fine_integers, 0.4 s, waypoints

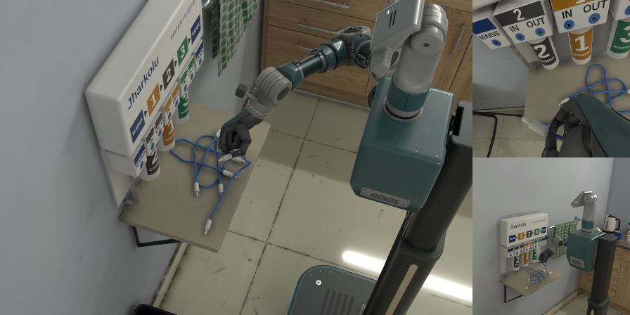R 419 -8 198, -20 76 -62, 86 -16 -48, 0, tips 18 39 106, 19 53 108, 7 46 61, -10 44 54, -22 43 49. Camera 99 870 1436, 20 -57 -80, -94 -34 1
41875,-752,19760,-18860,-12531,-3470,0,1770,3904,10594,1893,5292,10801,673,4600,6068,-985,4390,5406,-2225,4289,4922

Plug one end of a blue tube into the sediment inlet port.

43690,-2487,22737,-18801,-5866,-3660,0,1976,5397,9621,2292,3630,9771,673,4500,6168,-1085,4390,5506,-2225,4189,5022
